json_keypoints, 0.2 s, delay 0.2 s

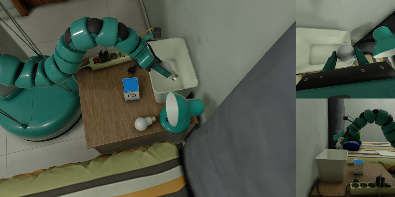R 702 253 228, 65 25 -72, 67 -62 40, 53. Camera 852 -116 900, -19 33 -92, 85 52 1
{"arm": {"points": [623.0, 223.3, 313.7, 677.0, 275.5, 213.1, 726.2, 229.9, 242.6]}}

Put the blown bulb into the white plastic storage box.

{"arm": {"points": [646.0, 279.3, 310.6, 685.8, 331.2, 204.0, 722.8, 271.8, 212.2]}}
